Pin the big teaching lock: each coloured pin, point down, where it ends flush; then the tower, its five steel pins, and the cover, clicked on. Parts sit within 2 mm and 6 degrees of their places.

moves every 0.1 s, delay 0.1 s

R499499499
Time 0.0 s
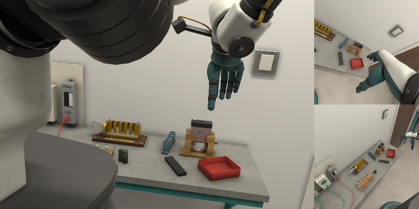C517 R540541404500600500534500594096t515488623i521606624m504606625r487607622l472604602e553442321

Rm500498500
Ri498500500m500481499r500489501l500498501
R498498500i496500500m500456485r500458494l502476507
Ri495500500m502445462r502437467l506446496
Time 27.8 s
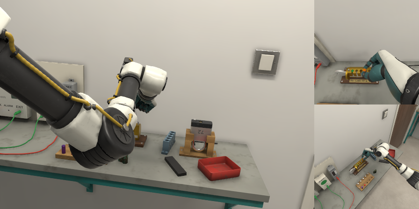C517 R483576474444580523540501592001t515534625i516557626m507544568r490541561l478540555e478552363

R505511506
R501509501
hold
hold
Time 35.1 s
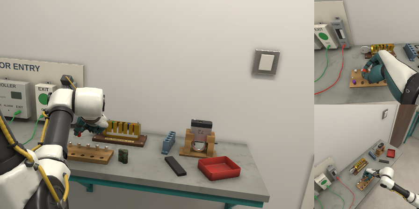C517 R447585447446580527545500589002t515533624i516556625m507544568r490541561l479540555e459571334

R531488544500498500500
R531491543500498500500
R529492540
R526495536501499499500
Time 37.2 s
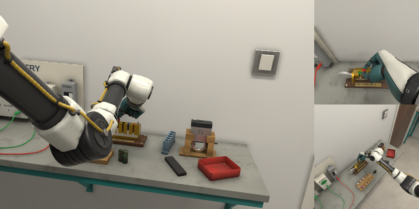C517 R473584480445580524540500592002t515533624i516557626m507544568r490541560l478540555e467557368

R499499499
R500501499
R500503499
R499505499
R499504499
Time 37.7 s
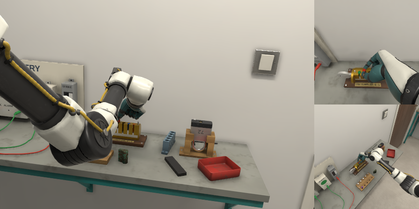C517 R473585480445580524540500592002t515533624i516557626m507544568r490541560l478540555e467557368

R500502499
hold
hold
hold
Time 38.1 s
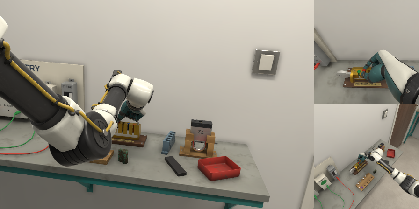C517 R473587480445580524540500592002t515533624i516556626m507544568r490541560l478540555e466557368

hold
hold
hold
hold
R499497499t500502499i500498499
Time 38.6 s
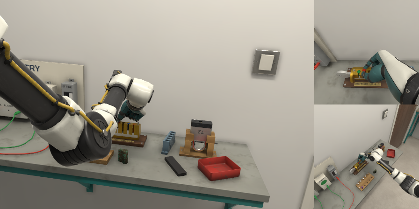C517 R473587480445580524540500592002t515533624i516556626m507544568r490541560l478540555e466557368

R499496499t499500500i500499500
R499495499t500498500i500502500
R499494499t500496500i500504500
R498489498t500493500i499510500m500500502r500500501l500500501
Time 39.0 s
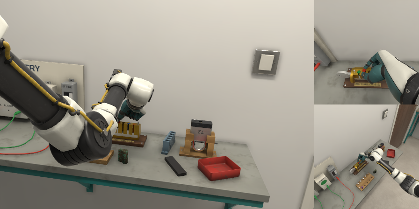C517 R473586480445580524540500592004t515532624i516558626m507544568r490541560l478540555e467557368

R495483494t500496500i499508500r500500502l500499502
R485482483500501500500t500499500m500500502l501499503
R473486471m499500502r500500502
R464493463500501500500m499500502r500500502
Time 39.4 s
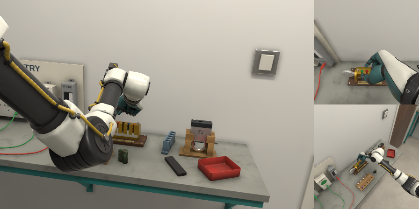C517 R469580475445580525541500591013t515527624i516566626m507544571r490541562l479539557e468558365

R460499460500502500500m500500502r500500502l500500502
R459503459m500500502r500500502
R459505458500502501500m500500502
R459507459r500499501
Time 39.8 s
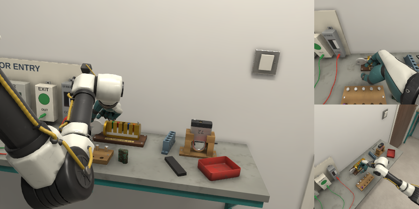C517 R452580459446580527543499590012t515528624i515566626m506544573r490541565l479539559e462567349

R460510460499502500500r500499501
R466516466
R473523474
R484527485500500500500
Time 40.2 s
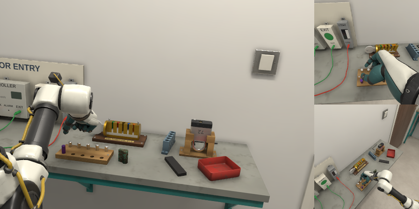C517 R437586443447580528546500589012t515528624i515566626m506544574r490540566l479539560e445575334

R492527493
R497521498
R499514500
R499507500
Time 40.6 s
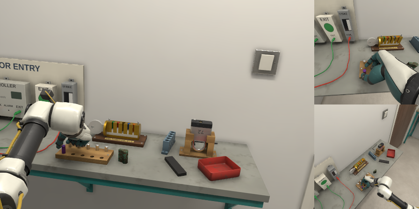C517 R434597441447580528546500589012t515528624i515566626m506544574r490540566l479539560e437576327

hold
hold
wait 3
R499499502
hold
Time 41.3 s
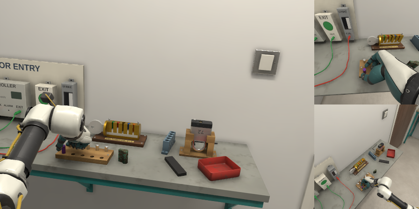C517 R434598441447580528546500589012t515528624i515566626m506544574r490540566l479539560e437576327

hold
hold
Rt500505500i500494500
hold
Rt500505500i500493500
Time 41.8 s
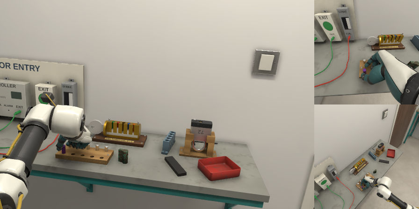C517 R434598441447580528546500589011t515529624i515565626m506544574r490540566l479539560e437576327

Rt500504500i501493500
Rt500504500i501493500
Rt500502500i501496500
Rt500504499i501495498m500500499r500500499l500500499
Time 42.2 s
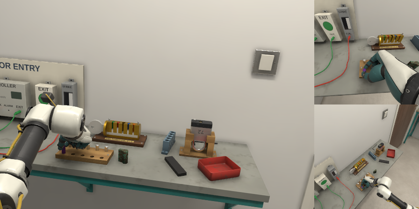C517 R434598441447580528546500589002t515533625i516558627m506544574r490540566l479539560e437576327

Rt500505498m500500497r500500498l500500498
R499495500t501508498i501493498r500500497l501500497
R499486500t501507498m500500497r500500497
R501475502m500500497l500501498
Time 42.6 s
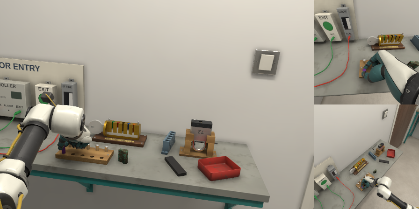C517 R434598441447580528546500589002t515534624i516557626m506544572r490540564l479539558e437576327

R505465506
R513462514500499500500r500501499l500501499
R523465522500498500500
R531474529500498500500
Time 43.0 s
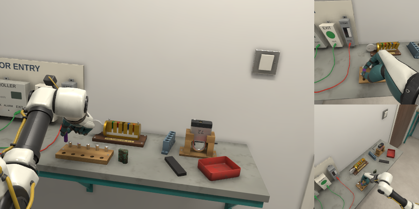C517 R437585444447580528546500589001t515534624i516557626m506544569r490540562l479540556e443575333

R535483533500498500500
R536488534500498500500
R537491535500498500500
R537492534500498500500
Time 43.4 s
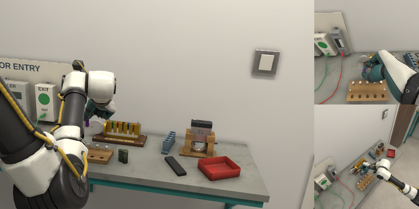C517 R452577457446580526543500590001t515534624i516557626m506544569r491541561l479540555e463567346

R536493533
R534494532501499499500
R531497529
R525502523
